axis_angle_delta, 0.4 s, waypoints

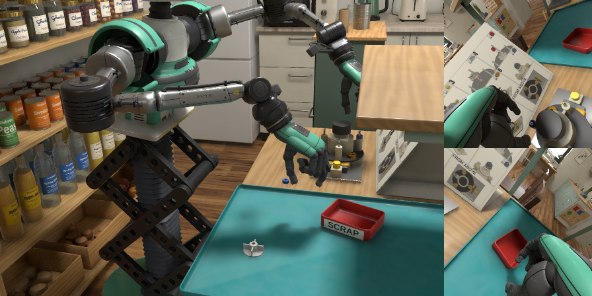R 533 -329 102, 0 -1 -100, 100 5 0, 22, tips 15 21 124, 15 73 125, 6 43 74, -10 40 66, -21 39 60. L 602 16 145, 0 0 -100, -88 48 0, 23, tips 15 -21 125, 15 -73 126, 6 -44 74, -10 -40 66, -21 -39 59. Base. Camera 685 -1207 558, -33 86 -39, 94 34 -5

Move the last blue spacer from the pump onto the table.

right position: 0.0 0.0 0.1; gripper: 2.2; thumb: 0.0 0.0 0.0; index: 0.0 0.0 0.0; middle: 0.0 0.1 0.0; ring: 0.0 0.0 0.0; little: 0.0 0.0 0.0
left position: 1.4 -0.2 -3.0; rotation: -0.04 -0.05 -1.00 7.7; gripper: 2.3; thumb: 0.0 0.1 0.0; index: 0.0 0.0 -0.1; middle: 0.0 0.0 0.0; ring: 0.0 0.0 -0.1; little: 0.0 0.0 0.0
base: 0.0 0.0 0.0
